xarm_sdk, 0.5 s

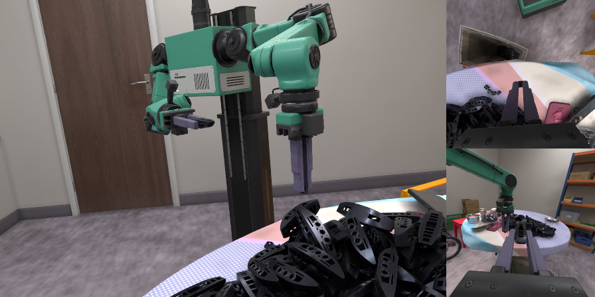R 378 324 188, 21 98 -5, 98 -21 1, 23. L 353 569 78, 0 -1 -100, -98 21 0, 8. Camera 884 926 296, -67 -71 -21, -71 70 -10
right.set_servo_cartesian([378.2, 323.8, 188.3, 174.6, -86.9, 83.3])
right.set_gripper_position(239)
left.set_servo_cartesian([352.8, 568.5, 78.4, 179.9, -0.9, -102.1])
left.set_gripper_position(90)

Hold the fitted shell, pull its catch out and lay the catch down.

right.set_servo_cartesian([378.2, 324.0, 188.2, 174.4, -87.0, 83.5])
right.set_gripper_position(0)
left.set_servo_cartesian([351.4, 585.2, 20.8, 180.0, -0.1, -102.0])
left.set_gripper_position(0)
